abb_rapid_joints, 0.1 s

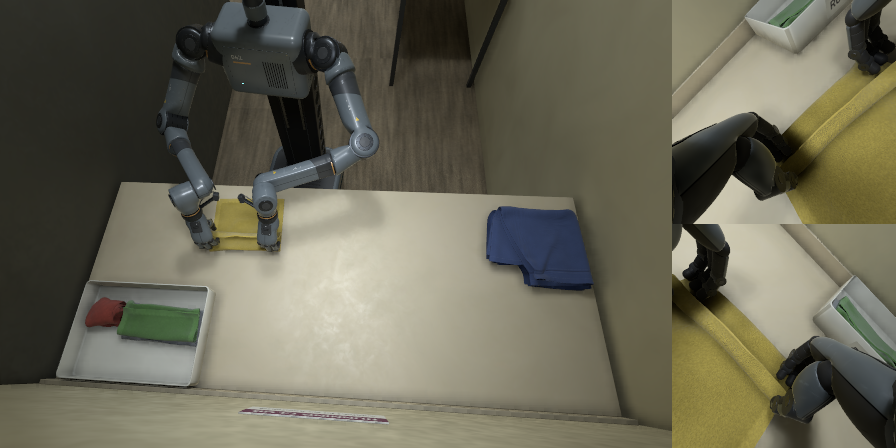R joints 36 30 -37 92 37 -83 27, 604 -122 35, -28 -7 -96, 92 29 -28, 24, tips 17 26 124, 25 67 124, 6 67 124, -14 67 121. L joints 51 43 -64 100 45 -78 68, 577 81 32, -29 0 -96, -96 -2 29, 25, tips 16 -26 123, 25 -67 124, 6 -67 124, -14 -68 121. Torso joints 641. Base. Camera 964 430 1196, -37 -10 -92, -18 98 -4
T_ROB_R: MoveAbsJ [35.7,29.6,-36.6,92.4,36.9,-83.1,26.9], vmax, fine, tool0;
T_ROB_R: g_MoveTo 24.0;
T_ROB_R: Set_thumb [16.7,26.5,123.7];
T_ROB_R: Set_index [25.3,66.8,124.4];
T_ROB_R: Set_middle [5.6,67.0,124.4];
T_ROB_R: Set_ring [-14.4,67.5,121.1];
T_ROB_L: MoveAbsJ [50.7,42.6,-64.0,100.4,45.0,-77.6,67.5], vmax, fine, tool0;
T_ROB_L: g_MoveTo 24.5;
T_ROB_L: Set_thumb [16.5,-26.3,123.4];
T_ROB_L: Set_index [25.4,-67.4,124.3];
T_ROB_L: Set_middle [5.6,-67.2,124.4];
T_ROB_L: Set_ring [-14.4,-67.7,120.9];
Set_torso [641.3];
Set_base [0.0,0.0,0.0];

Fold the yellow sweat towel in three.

T_ROB_R: MoveAbsJ [32.7,30.9,-36.4,96.7,35.2,-82.8,28.1], vmax, fine, tool0;
T_ROB_R: g_MoveTo 23.8;
T_ROB_R: Set_thumb [16.6,26.6,123.7];
T_ROB_R: Set_index [25.0,67.6,124.4];
T_ROB_R: Set_middle [5.6,67.7,124.4];
T_ROB_R: Set_ring [-14.5,67.4,121.1];
T_ROB_L: MoveAbsJ [49.4,44.0,-64.9,104.1,42.2,-77.7,70.2], vmax, fine, tool0;
T_ROB_L: Set_thumb [16.6,-26.7,123.5];
T_ROB_L: Set_index [25.5,-67.3,124.3];
T_ROB_L: Set_middle [5.6,-67.1,124.4];
T_ROB_L: Set_ring [-14.5,-67.6,120.9];
Set_base [0.2,0.0,0.0];
